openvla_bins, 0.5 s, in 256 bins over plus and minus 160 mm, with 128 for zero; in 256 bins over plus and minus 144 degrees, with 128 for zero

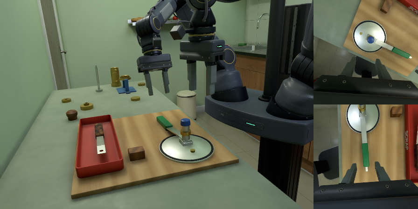R 7 -47 817, 17 99 -2, -94 15 -29, 48. L 117 -45 627, 6 95 30, -61 -20 76, 52. Base. Camera 332, -6 -95 -30

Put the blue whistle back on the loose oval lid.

done
